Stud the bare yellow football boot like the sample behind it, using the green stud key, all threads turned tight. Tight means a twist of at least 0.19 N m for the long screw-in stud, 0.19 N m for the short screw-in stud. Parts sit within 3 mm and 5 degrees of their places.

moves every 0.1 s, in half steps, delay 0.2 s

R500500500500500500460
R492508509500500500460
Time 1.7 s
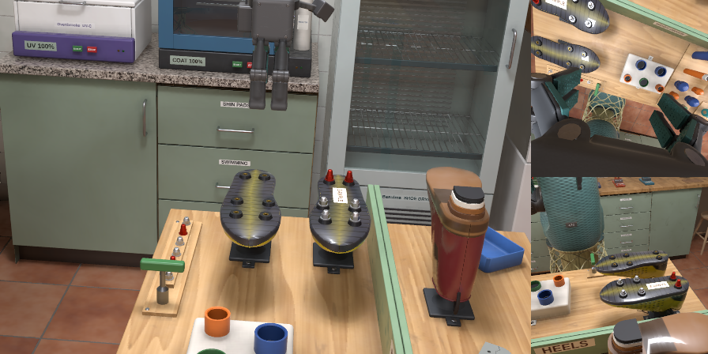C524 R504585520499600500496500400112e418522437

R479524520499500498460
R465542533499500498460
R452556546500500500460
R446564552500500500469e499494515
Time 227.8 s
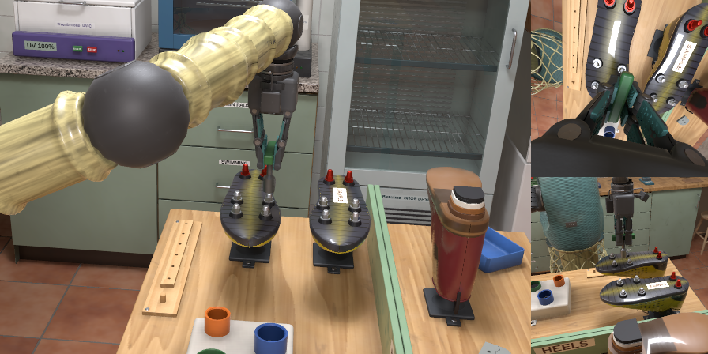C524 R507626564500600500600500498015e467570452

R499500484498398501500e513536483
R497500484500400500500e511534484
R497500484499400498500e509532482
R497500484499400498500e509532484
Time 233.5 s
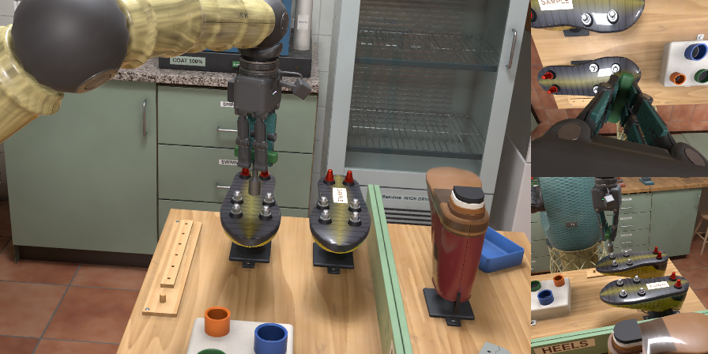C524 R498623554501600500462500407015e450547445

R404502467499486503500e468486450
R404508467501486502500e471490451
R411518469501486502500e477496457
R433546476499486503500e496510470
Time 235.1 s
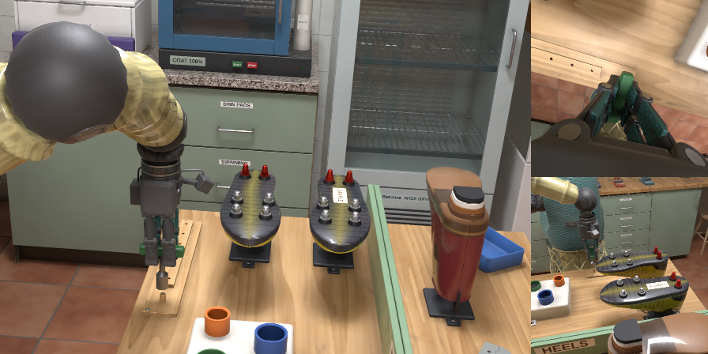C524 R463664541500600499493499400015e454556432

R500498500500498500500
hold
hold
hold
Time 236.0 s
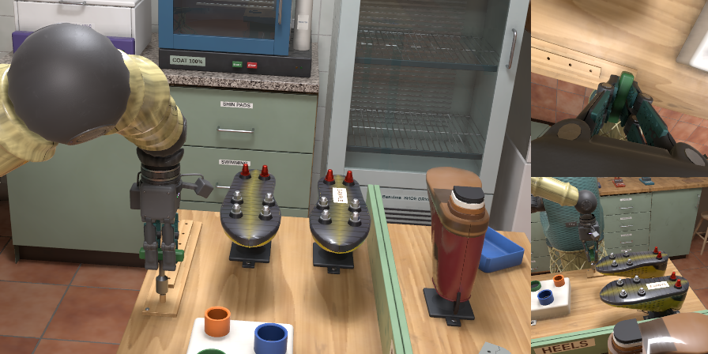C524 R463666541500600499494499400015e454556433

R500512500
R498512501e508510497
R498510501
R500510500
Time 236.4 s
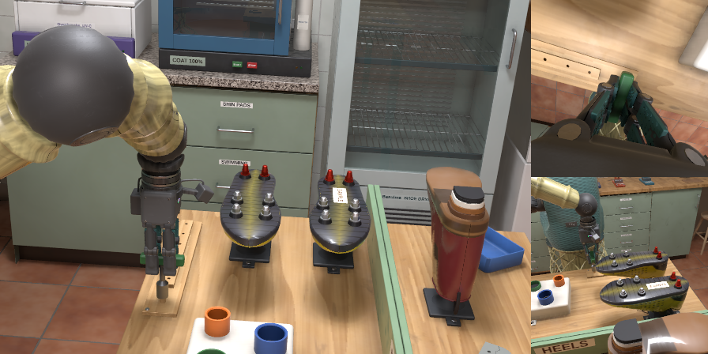C524 R463668541500600499494499400015e455557434

R500508500
R500506500
R500504500
R500504500
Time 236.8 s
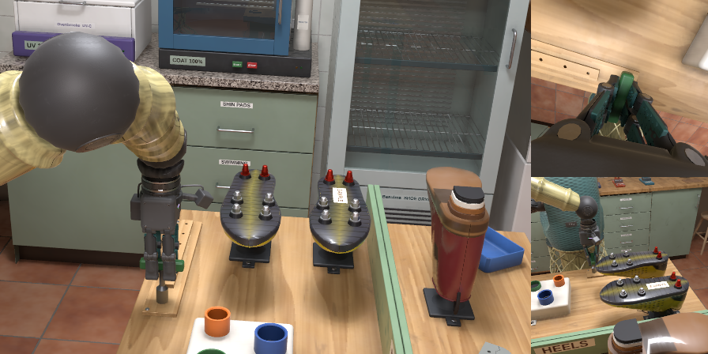C524 R463671541500600499494499400015e456559434

hold
hold
R500500500
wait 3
R500500500500500500525
R501502502
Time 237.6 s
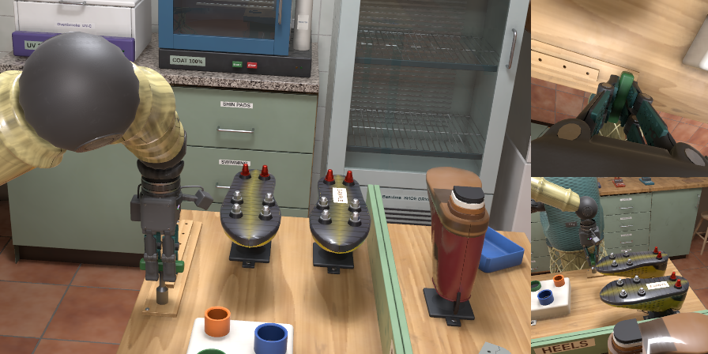C524 R463671540500600499494499400015e456559434

hold
R498502501
R498494501500500500520
R500476500
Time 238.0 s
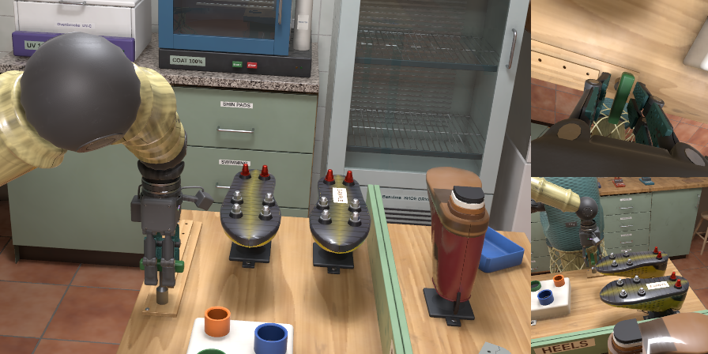C524 R463671541500600499494499400040e456559434

R500452500e484484484
R500430500e476476479
R500412500e470470479
R500402500e465466478
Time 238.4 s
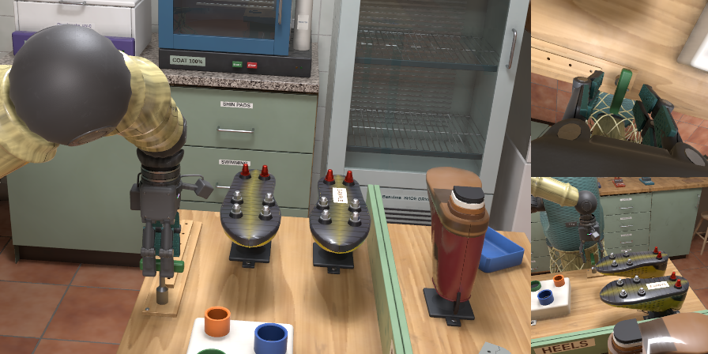C524 R462664541500600500494500400060e454557433

R500404500e466468482
R501412502500500500500e471472484
R501424502e475478489
R500440500e480484492
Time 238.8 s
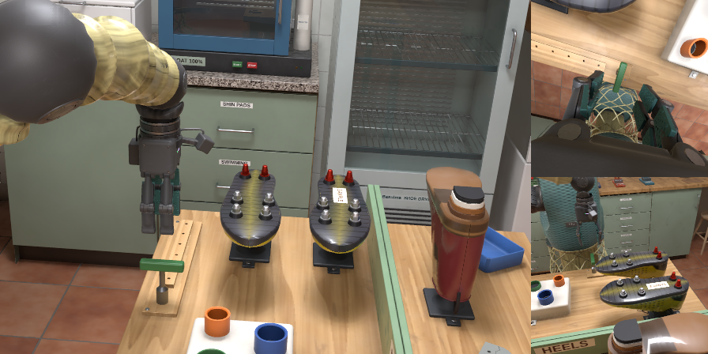C524 R463643541500600500494500400060e447550428

R500458500e486488496
R501480502e496494499
hold
R500502500
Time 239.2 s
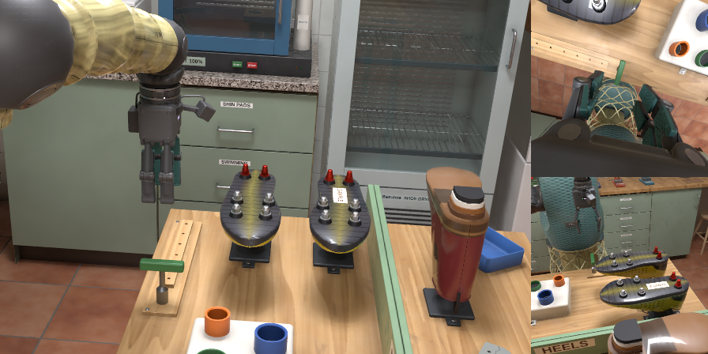C524 R463631541500600500494500400060e442546426

hold
hold
hold
hold
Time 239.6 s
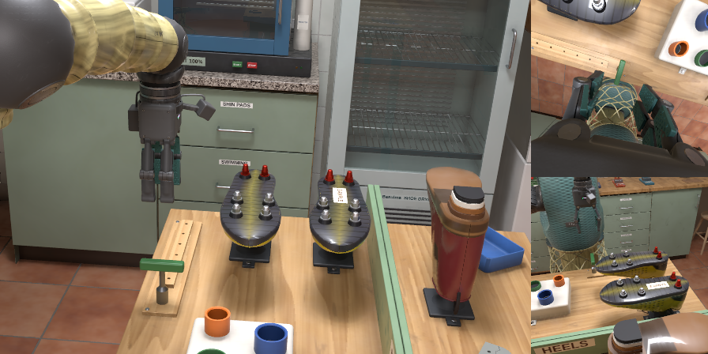C524 R463631541500600500494500400060e442545426

hold
hold
hold
hold
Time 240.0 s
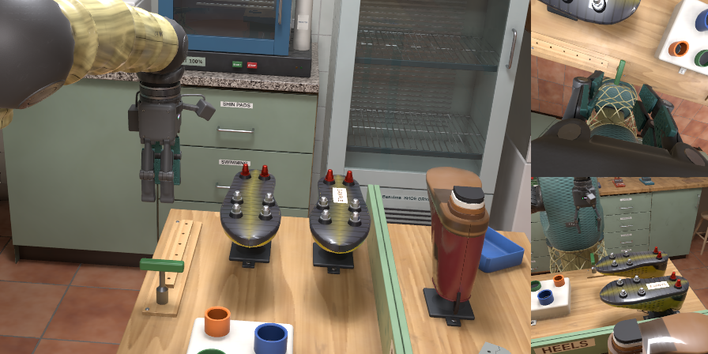C524 R463631541500600500494500400060e442545426

hold
hold
hold
hold
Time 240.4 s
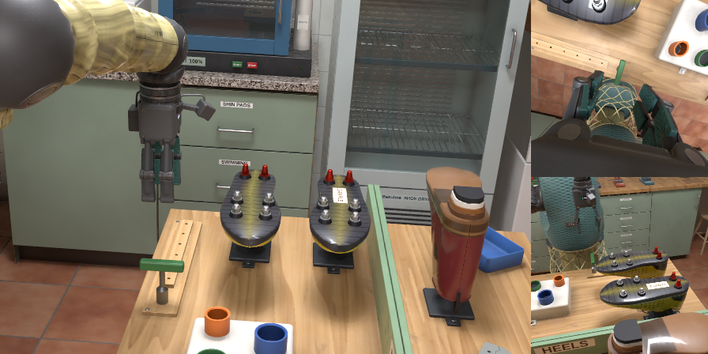C524 R463631541500600500494500400060e442545426

done
